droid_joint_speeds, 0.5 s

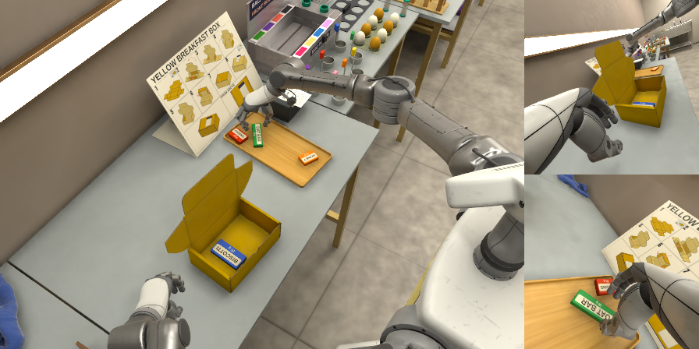R joints 65 44 -63 47 103 -50 -38, 824 -344 850, 0 0 -100, 74 68 0, 46, tips 14 20 134, 25 83 135, 7 83 135, -11 44 70. L joints 32 81 -43 122 95 -31 -3, 559 278 937, 0 -34 -94, -71 66 -24, 30, tips 15 -27 134, 25 -73 135, 6 -74 135, -11 -44 71. Torso joints 721. Base. Camera 130 511 1969, 38 -49 -78, -79 -62 0

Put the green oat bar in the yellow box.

[-0.05, -0.10, 0.05, -0.15, 0.00, 0.02, -0.12, 0.61, 0.001, 0.002, 0.001, 0.000, -0.004, 0.000, 0.000, -0.002, 0.001, 0.000, -0.001, 0.000, 0.00, 0.00, 0.00, 0.00, 0.00, 0.00, 0.00, 0.71, 0.000, 0.000, 0.000, 0.000, 0.000, 0.000, 0.000, 0.000, 0.000, 0.000, 0.000, 0.000, 0.000, 0.000, 0.000, 0.000]
